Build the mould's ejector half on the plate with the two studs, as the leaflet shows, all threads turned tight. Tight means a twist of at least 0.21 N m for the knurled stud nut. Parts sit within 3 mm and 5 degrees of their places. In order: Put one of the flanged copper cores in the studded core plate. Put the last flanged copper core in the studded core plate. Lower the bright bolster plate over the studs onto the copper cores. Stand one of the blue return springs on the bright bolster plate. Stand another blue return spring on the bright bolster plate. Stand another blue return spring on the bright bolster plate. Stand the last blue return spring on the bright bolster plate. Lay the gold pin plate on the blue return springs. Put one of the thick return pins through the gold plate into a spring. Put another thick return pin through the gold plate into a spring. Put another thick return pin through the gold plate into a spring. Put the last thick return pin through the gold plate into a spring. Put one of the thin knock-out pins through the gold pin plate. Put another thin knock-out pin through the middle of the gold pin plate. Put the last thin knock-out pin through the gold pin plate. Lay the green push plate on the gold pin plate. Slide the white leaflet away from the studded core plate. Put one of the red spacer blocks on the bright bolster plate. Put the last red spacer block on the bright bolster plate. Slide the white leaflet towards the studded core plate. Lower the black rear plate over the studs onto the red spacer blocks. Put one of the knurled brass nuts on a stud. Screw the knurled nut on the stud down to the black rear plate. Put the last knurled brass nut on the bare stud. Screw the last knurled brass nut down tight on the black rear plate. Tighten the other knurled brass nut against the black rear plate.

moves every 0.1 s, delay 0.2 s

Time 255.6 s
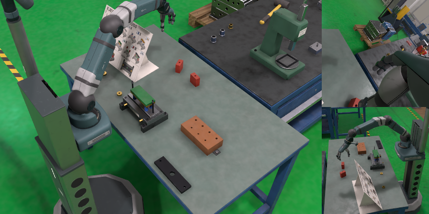C546 R505781672501600495551503586072t515503624i524590625m507590625e444716574

R523545487498495493500
R518548490498496494500
R513551492499497496500
R509552495499498497500
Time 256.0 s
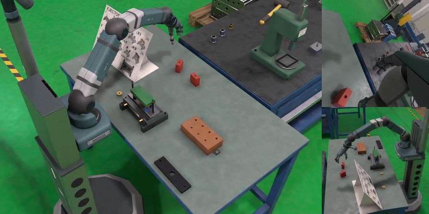C546 R517798666514599493543500590072t515503624i524590625m507590625e450720575

R505552497
R502549498
R500539499
R500527499
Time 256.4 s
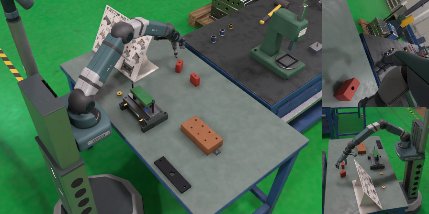C546 R521819664518598492540500592072t515503624i524590625m507590625e454728578

R500514500
hold
hold
hold
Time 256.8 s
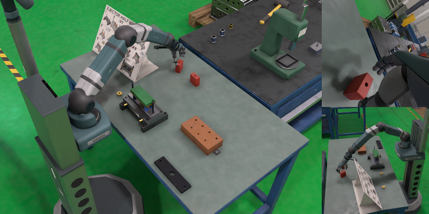C546 R522832663518598492540500591072t515503624i524590625m507590625e457733581

hold
R500507500500499499500
R500514500
R500518500
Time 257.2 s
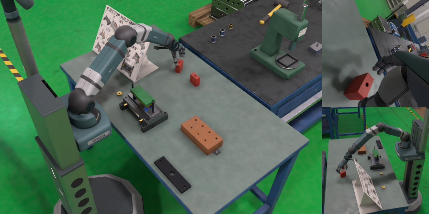C546 R522832664518598492540500591072t515503624i524590625m507590625e457733581

R500517500
R500511499
hold
hold
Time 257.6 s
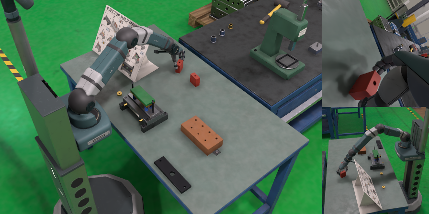C546 R522839664519598492540500592072t515503624i524590625m507590625e458737583

R500500500t500506500i500493500m500494500
Rt500512500i500487500m500488500
Rt500512500i500488500m500488500
Rt500511500m500489500
Rt501500500i500499500m500500499
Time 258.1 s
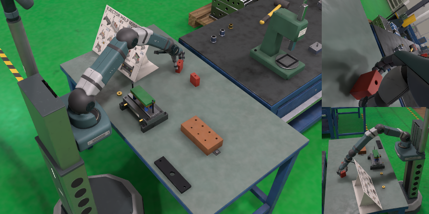C546 R522839663519598492540500592060t515509624i524583625m507584625e458737583

Rt501504500i500498500m500499499
hold
R500500500500502502500t500507500i500496500m500496500
R501500500501505503500t500506499
R501500500502506504500
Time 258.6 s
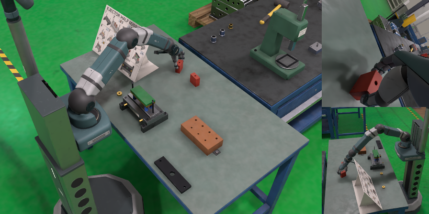C546 R522839663519598492540500592053t515513625i524580625m507581625e458737583

R501500499502506504500
R501500499502504503500
R501500500501502501500
hold
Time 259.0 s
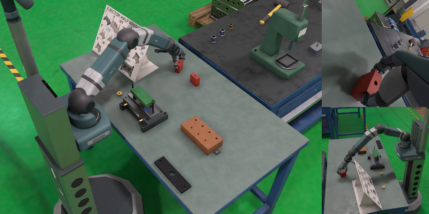C546 R522839663513599493547500588052t515512624i524579626m507580626e459738583

hold
Rt501514499i499494499m499494499
R500498500t501523496i499489498m499490497
R500492500t502528495i498487498m499488497
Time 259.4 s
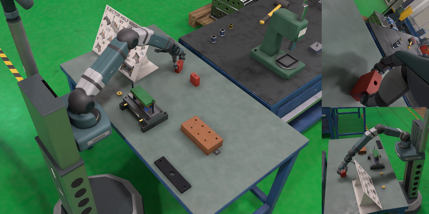C546 R522839663512599494548500588052t515512624i524579626m507579626e459738583

R500483500t501528495i499486498m500487497
R500470500
R500459500
R500455500t501528494
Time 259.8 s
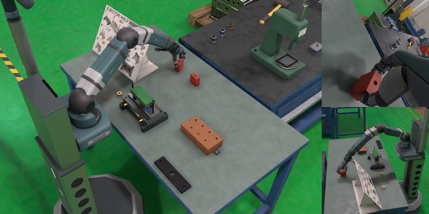C546 R522836663512599493548500588050t516514624i524579625m507579625e458736582

R500455500
R500457500
R500460500
R500468499
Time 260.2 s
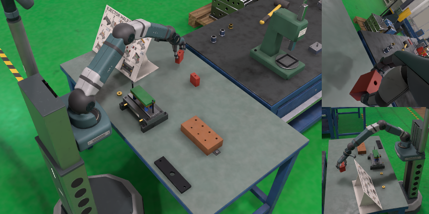C546 R522819663512599494548500588050t515514624i524579625m507579626e455728578

R499477499
R500487499
R500494500
hold
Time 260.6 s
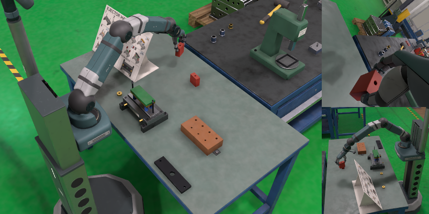C546 R522808663512599494548500588050t515514624i524579625m507579626e453723576

hold
B499500500
B491500500
B476500500
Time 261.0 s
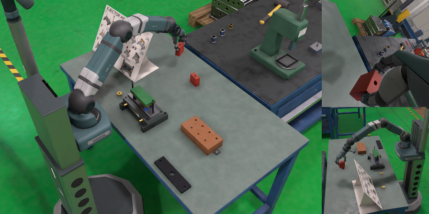C546 R522807663512599493548500588050t515514624i524579625m507579626e453723575

B460500500
B449500500
B446500499
B451500499
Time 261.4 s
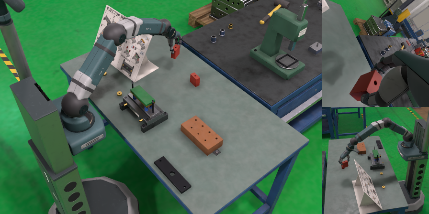C546 R513807657512599493548500588050t515514624i524579625m507579626e446723570

B463500500
B479500500
hold
hold
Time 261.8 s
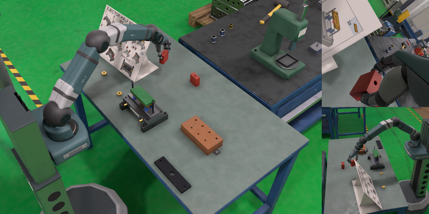C546 R498807645513599494548500588050t515514624i525579625m507579626e430723558

hold
hold
hold
hold
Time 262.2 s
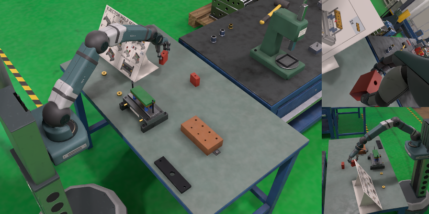C546 R498807645512599493548500588050t515514624i525579625m507579626e429723557

R500498499
R500496492500501500500
R502494483500502500500
R503491472500503500500
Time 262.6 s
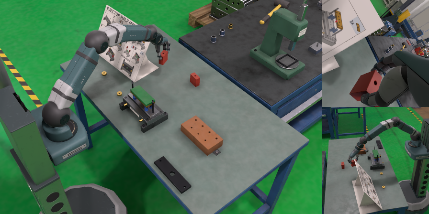C546 R498807644512599493548500588050t515514624i525579625m507579626e429723557

R503489463500504500500
R502488456500505500500
R502488452500506500500
R501488450500506500500
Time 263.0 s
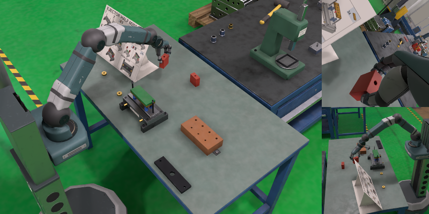C546 R500805632512599493552500585050t515514624i525579625m507579626e428717551

R500487449500506501500
R498487450499507501500
R497487450499507501500
R495487450500506500500
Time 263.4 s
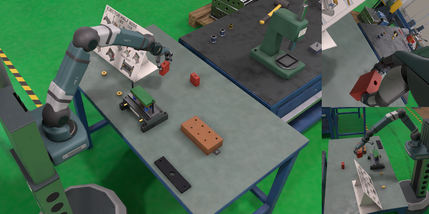C546 R500801612511599492560499580050t515514624i525579625m507579626e423707539

R493487450500506500500
R491487450499506500500
R489487451499507501500
R487487451499507501500
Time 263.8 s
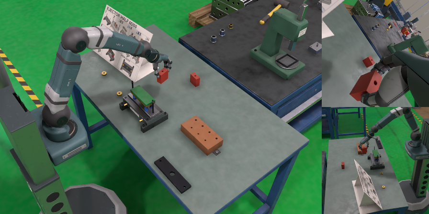C546 R497796592511599491567499574050t515514624i525579625m507579626e416699528

R486486452500507500500
R485486454500507500500
R484488457499506500500
R486494463499505501500t503527494i498485497m499486496
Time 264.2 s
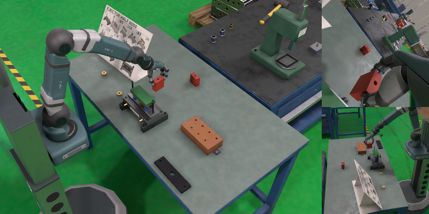C546 R491792573510599491574499567050t515514624i525579625m507579626e405693517

R488500471499505501500
R493507482
R497512491
R500509496
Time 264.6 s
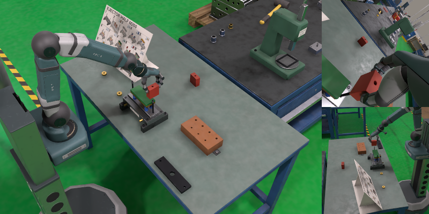C546 R485791559508599490579500562050t516513624i524578625m507579625e395691509

hold
hold
Rt500528495
hold
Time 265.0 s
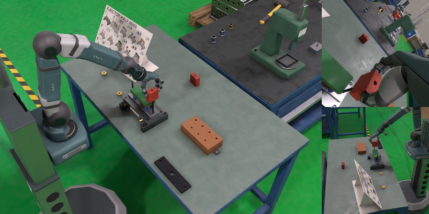C546 R485794558508599489579500561050t517513624i524579625m507579625e396691509

R501500500
R502502500499499500500
R502503500
R501503500
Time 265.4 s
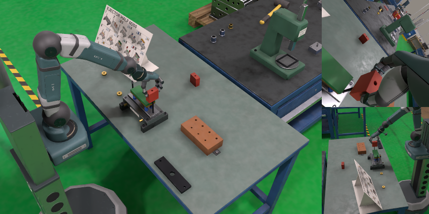C546 R485795558508599489579500561050t515513625i524578625m507579625e396691510

R499504500
R499504500
R500503500
hold
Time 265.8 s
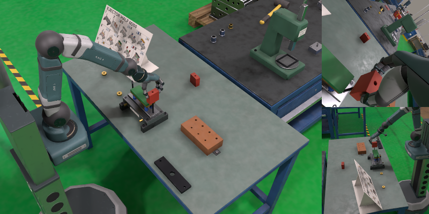C546 R486797558508599488578501562050t515513625i524578625m507579625e398691511

hold
hold
R499504500
R499512500
R500521500
